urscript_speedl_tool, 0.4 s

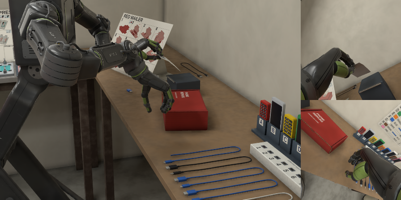R 15 542 1376, -1 100 1, 97 1 23, 29, tips 15 25 124, 21 69 125, 4 69 126, -13 69 121, -28 71 109. L 34 487 1840, 84 47 26, -45 88 -14, 0, tips 15 -39 123, 21 -53 125, 4 -55 125, -13 -51 121, -28 -52 109. Base. Camera 1471, 0 35 94, 100 1 0

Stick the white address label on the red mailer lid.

speedl(in_tool([0.001, 0.000, 0.000, 0.00, 0.00, 0.00]), a=5) # right
rq_move(179) # right
set_thumb([0.000, 0.000, 0.000]) # right
set_index([0.000, 0.000, 0.000]) # right
set_middle([0.000, 0.000, 0.000]) # right
set_ring([0.000, 0.000, 0.000]) # right
set_little([0.000, 0.000, 0.000]) # right
speedl(in_tool([0.138, 0.015, -0.008, -0.01, 0.12, 0.07]), a=5) # left
rq_move(255) # left
set_thumb([0.000, 0.000, 0.000]) # left
set_index([0.000, 0.000, 0.000]) # left
set_middle([0.000, 0.000, 0.000]) # left
set_ring([0.000, 0.000, 0.000]) # left
set_little([0.000, 0.000, 0.000]) # left
set_base([0.000, 0.000, 0.000])
